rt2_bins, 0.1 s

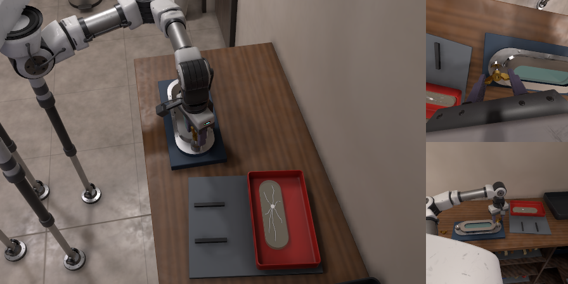R 701 -118 97, 0 0 -100, -63 78 0, 47. Camera 813 -803 990, -6 60 -80, 99 10 1

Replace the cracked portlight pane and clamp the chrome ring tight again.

0 128 128 124 128 128 128 169
